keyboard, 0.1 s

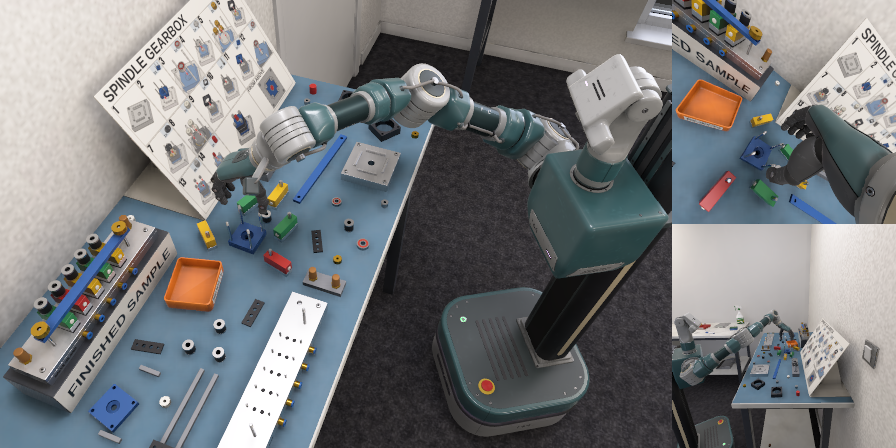R -176 789 663, 1 100 0, -93 1 37, 65, tips 15 7 125, 21 87 126, 4 88 125, -12 87 122, -27 90 109. Base. Camera 915, 0 79 61, 100 0 0

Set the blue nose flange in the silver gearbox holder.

> a2 f5
